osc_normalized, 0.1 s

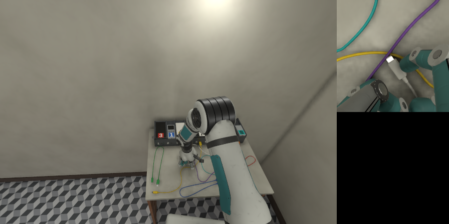R 534 112 10, 0 -23 -97, 2 97 -23, 39, tips 0 28 100, 26 -9 140, 16 22 108, -16 22 109, -25 -8 140. Base. Camera 26 198 922, 72 8 -69, 11 -99 0

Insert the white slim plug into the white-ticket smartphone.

[0.001, 0.002, -0.010, 0.000, 0.000, 0.000, 0.51, 0.000, 0.000, 0.000, -0.011, 0.004, -0.007, 0.000, 0.000, 0.000, 0.000, 0.000, 0.000, 0.010, 0.003, -0.005, 0.000, 0.000, 0.000]
